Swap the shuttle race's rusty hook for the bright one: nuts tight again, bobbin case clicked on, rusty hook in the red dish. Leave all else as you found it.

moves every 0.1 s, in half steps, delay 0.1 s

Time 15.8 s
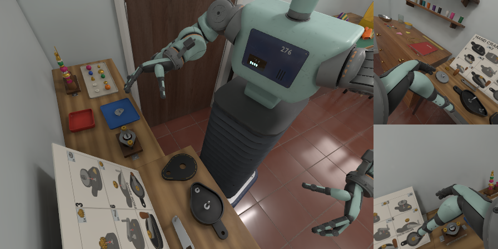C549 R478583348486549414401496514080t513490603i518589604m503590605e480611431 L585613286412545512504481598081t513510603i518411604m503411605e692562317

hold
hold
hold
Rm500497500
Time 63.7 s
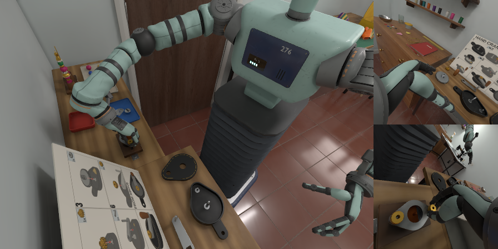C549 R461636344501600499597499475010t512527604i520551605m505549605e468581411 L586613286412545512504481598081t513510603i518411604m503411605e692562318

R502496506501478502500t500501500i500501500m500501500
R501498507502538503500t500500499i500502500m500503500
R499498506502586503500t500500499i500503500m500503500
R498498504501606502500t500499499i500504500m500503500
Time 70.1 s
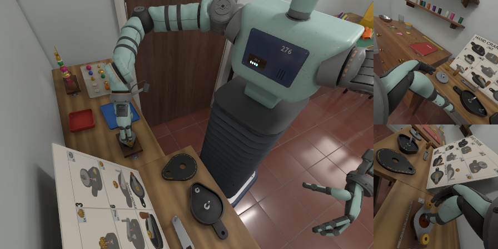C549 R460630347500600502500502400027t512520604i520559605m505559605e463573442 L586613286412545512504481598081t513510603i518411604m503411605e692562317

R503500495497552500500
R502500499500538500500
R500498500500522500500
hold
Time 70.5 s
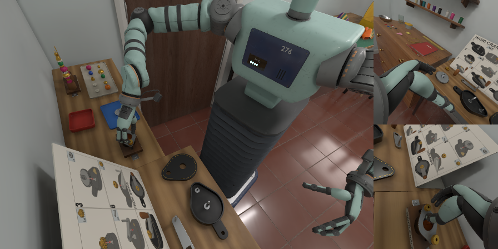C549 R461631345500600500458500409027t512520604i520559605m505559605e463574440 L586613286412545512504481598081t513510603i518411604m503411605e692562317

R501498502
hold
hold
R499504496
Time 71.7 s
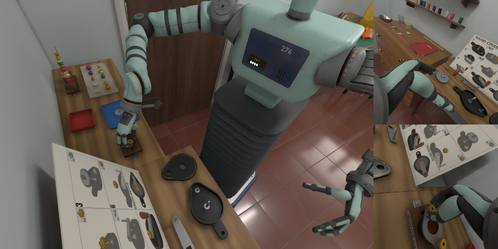C549 R461636344500600500457500410015t513525604i520554605m505553605e463578438 L586613286412545512504481598081t513510603i518411604m503411605e692562317

R501500502t500504500i500495500m500495500
Rt500499500i500495500m500500499
Rt500503499i500499500m500498499
Rt501508498i499498499m500496498
Rt501512496i499497498m500494497
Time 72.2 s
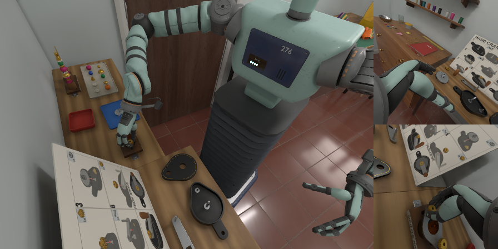C549 R461636343500600500457500410012t512526604i520551605m505551605e464578437 L586613286412545512504481598081t513510603i518411604m503411605e692562317

R501498502500494500500t501509497m500495498
R502498503502460499500t501509498m500494498
R502496503502422499500
R501494502500406500500t501509498i499495499m500493498
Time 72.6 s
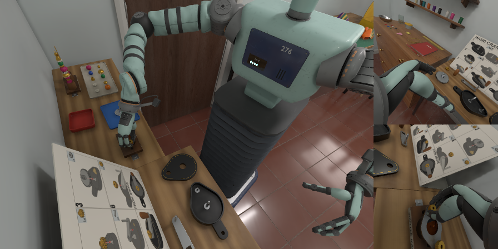C549 R461636344500600502486502401011t514528604i520551605m505551605e463575438 L586613286412545512504481598081t513510603i518411604m503411605e692562317

R501496502497404500500t499508498i499495499m500494498
R503494500497398500500t496508497
R504494502497394500500m500496498
R504494502499392498500t494507497
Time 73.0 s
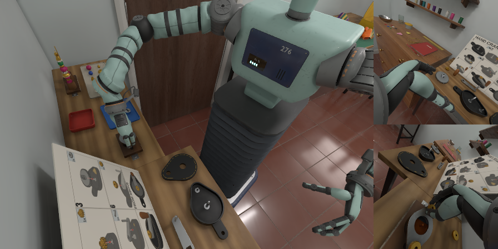C549 R461636344500600501550501413010t517528604i520551605m505550605e463578433 L586613286412545512504481598081t513510603i518411604m503411605e692562318

R504492502500390500500t494509497m500495498
R504492502500390500500t493508497
R503492500500392500500t493510497m500494498
R502492499500420500500t493511496
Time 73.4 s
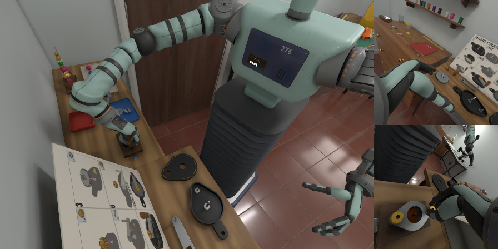C549 R461635344501600500599499488009t517528604i520549605m505550605e470580407 L586613286412545512504482598081t513510603i518411604m503411605e692562317

R502492499500464503500t492512496m500493497
hold
R503498500501500502500t492511496
Rt493506498i500499500m500496498
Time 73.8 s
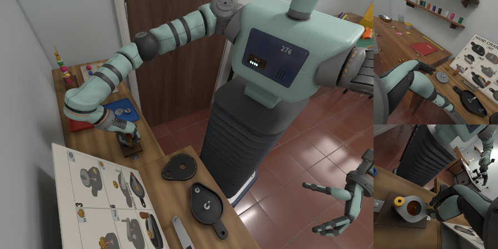C549 R461635344500600499600500504008t516528604i520548605m505550605e471580403 L586613286412545512504482598081t513510603i518411604m503411605e692562317

Rt495504499i500501500m500497499
R503494500
R503486500
R501480504501516502500i500499500
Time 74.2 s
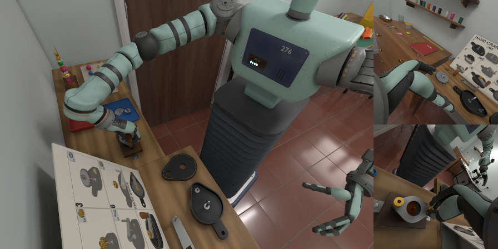C549 R461634344500600500600500505008t514528604i520549605m506549605e471579402 L586613286412545512504481598081t513510603i518411604m503411605e692562317

R496478514501538502500t501505499i500498500m500497499
R491482530500560500500t502505499i500497499m500497499
R488490546500572500500t502498502i500499501m500501501
R492494535499548498500t501498501i500500501m500500501
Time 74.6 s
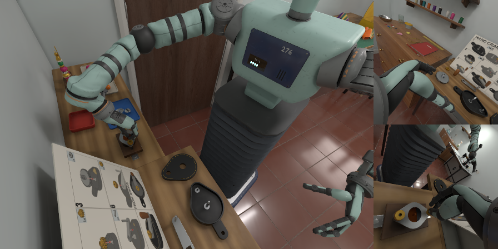C549 R460630349499600501594501465000t513534603i520547604m505545604e465579420 L586613286412545512504481598081t513510603i518411604m503411605e692562318

R496496514499518498500t500496502i500502501m500502501
Rt500499500i501500500
Ri500499500
R503498500i500499500
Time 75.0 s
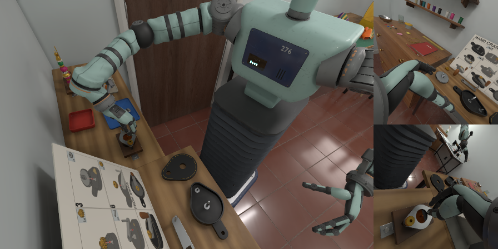C549 R459630350500600500590500457004t513531604i520548605m505547605e465579424 L586613286412545512504481598081t513510603i518411604m503411605e692562317

hold
hold
R503496500500520500500t500495500i500505500m500505500
R503498495500544500500t500489500i500511500m500511500
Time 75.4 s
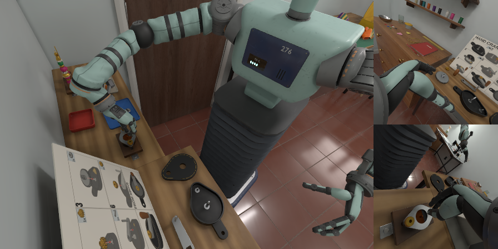C549 R459630350500600500589500455003t513531604i520547605m505547605e465579424 L586613286412545512504481598081t513510603i518411604m503411605e692562318

R503498490500564500500t500489500i500511500m500511500
R504498489500576500500
R506500485498580501500
R508502481498580501500
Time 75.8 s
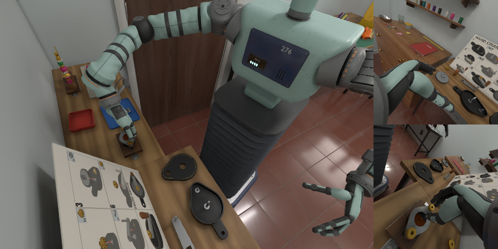C549 R460631348500600501556501417025t513520604i520558605m506558605e464579433 L586613286412545512504481598081t513510603i518411604m503411605e692562317

R508504484497572500500
R506506488497560500500
R502506493498544501500
R502506499498530501500
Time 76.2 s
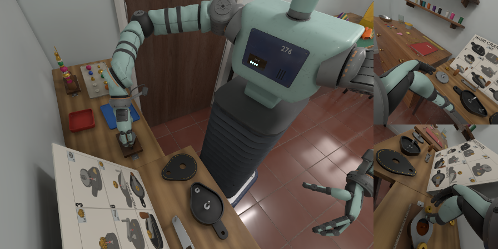C549 R461632344500600500506500400026t513520604i520559605m506559605e463576439 L586613286412545512504481598081t513510603i518411604m503411605e692562317

R501508502500516500500
R501510502t500502500i500497500m500497500
R501508502t500504500i500495500m500495500
R501506502i500495500
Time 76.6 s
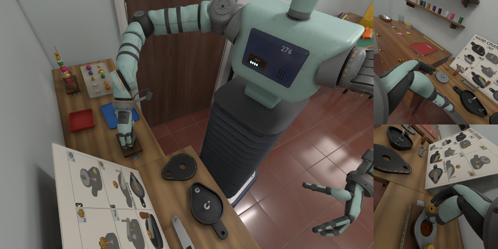C549 R461635344500600500499500400023t513521604i520557605m505557605e463577439 L586613286412545512504481598081t513510603i518411604m503411605e692562317

Rt500504500i500494500m500495500
R501500502t500503500i500494500m500495500
Rt500503501i500494500m500495500
R500500503t500503501m500497500
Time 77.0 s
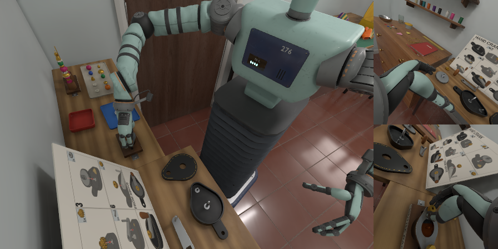C549 R461636344500600500499500400014t513524604i520551606m506552605e463577438 L586613286412545512504481598081t513510603i518411604m503411605e692562317

Rt500499500i500498499m500499499
Rt500506498i499496498m500496498
Rt501513495i498492497m499493497
R501498504t502518493i498490496m499491496
hold
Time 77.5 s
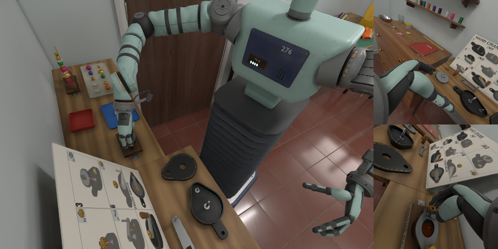C549 R461636344500600500499500400010t513527604i520549605m505551605e463577438 L586613286412545512504481598081t513510603i518411604m503411605e692562317

Rt501515495i498491497
R500494503t501516495i498490497m500490496
hold
R500492503
hold
R501492504
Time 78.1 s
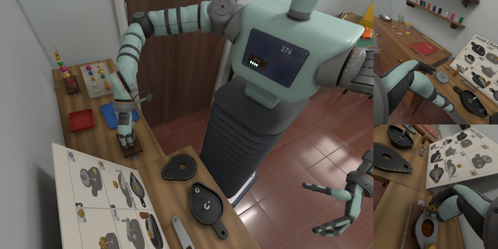C549 R461636344500600500499500400010t513527604i521549606m506551605e463577439 L586613286412545512504481598081t513510603i518411604m503411605e692562317

hold
hold
R501496502
R501496502
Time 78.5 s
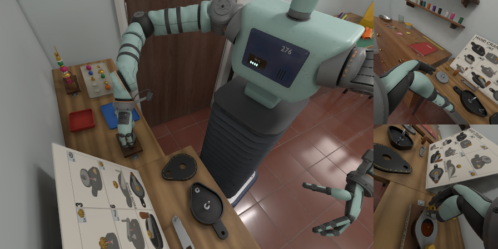C549 R461635344500600500499500400009t513527604i521548606m506551605e463577439 L586613286412545512504481598081t513510603i518411604m503411605e692562318

hold
R500494503t501514494i497491496m499491496
R500490503t501513495m499492496
R501488502i498492497
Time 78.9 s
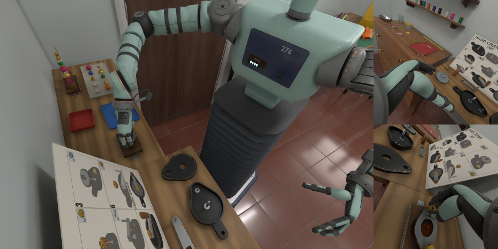C549 R461635344500600500499500400010t513527604i520548605m505550605e463577439 L586613286412545512504481598081t513510603i518411604m503411605e692562317

R501486502i499493497m500493497
Rt501513496i499494498m500494498
hold
hold
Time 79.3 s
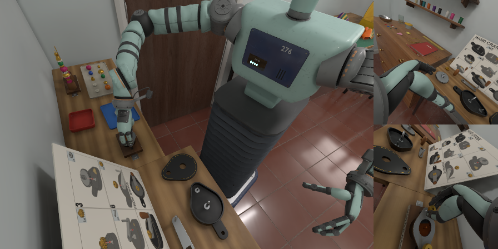C549 R461633344500600500499500400010t513526604i520548605m505550605e463576439 L586613286412545512504481598081t513510603i518411604m503411605e692562317

hold
hold
R501496502
hold
R501496502
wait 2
R499490511500512500500
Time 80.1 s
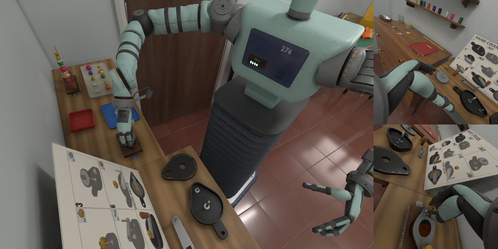C549 R461633344500600500499500400010t513526604i520548605m505550605e463575439 L586613286412545512504481598081t513510603i518411604m503411605e692562317

R496484524500526500500
R488484543500536500500
R482490561500542500500
R477494580500546500500
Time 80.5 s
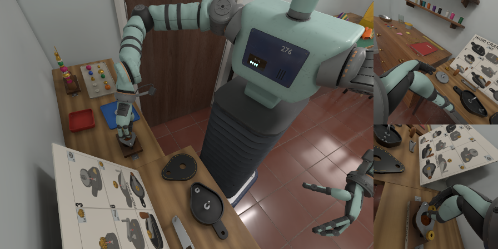C549 R458630352500600500474500403010t513526604i520548605m505550605e463572447 L586613286412545512504481598081t513510603i518411604m503411605e692562317

R472496594500546500500
R470498601500546500500
R469504599500546500500
R475526584500546500500
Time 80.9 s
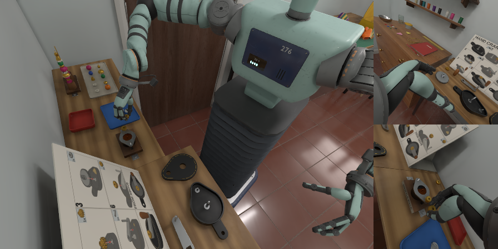C549 R452631373499600500442500419010t513526604i520548605m505550605e467566464 L586613286412545512504481598081t513510603i518411604m503411605e692562317

R480548565502546499500
R489556537502540499500e502524503
R497552512500534500500
R500538503500526500500
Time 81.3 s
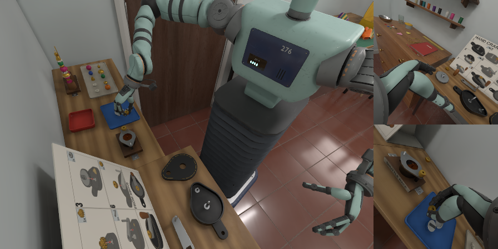C549 R449641382500600500422500438010t513526604i520548605m505550605e469569467 L586613286412545512504481598081t513510603i518411604m503411605e692562317

R501524502500516500500
R502510503500508500500
R502504503t501509497i499495498m500495498
R503500500t500503499i500498499m500498499
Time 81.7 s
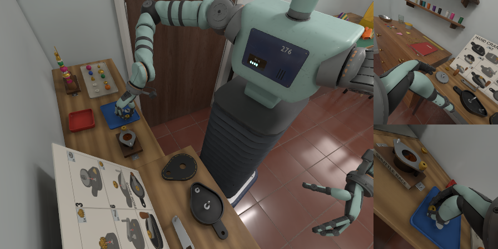C549 R449646383500600500415500447010t513526604i520548605m505550605e469574465 L586613286412545512504481598081t513510603i518411604m503411605e692562317

R503496500t500499500i500501500m500501500
Rt500499500i500502500m500502500
Rt500499500i500502500m500502500
Rt500498500i500503500m500502500
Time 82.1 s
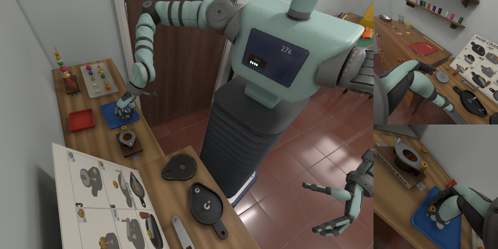C549 R449646382500600500415500447014t513524604i520550605m505552605e469574465 L586613286412545512504481598081t513510603i518411604m503411605e692562317

Rt500494500i500507500m500507500
Rt500494500i500508500
Rt500496500
Rt500499500
